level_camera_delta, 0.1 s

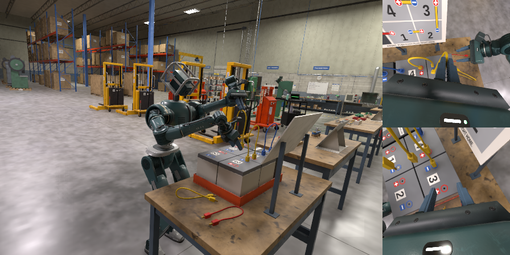R 271 332 1103, 56 76 33, 51 0 -86, 50. L 307 136 1233, 28 72 -63, -92 1 -39, 6. Base. Camera 665, 2 22 98, 100 -7 0

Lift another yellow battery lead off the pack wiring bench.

R500500500 L503512462499515499494
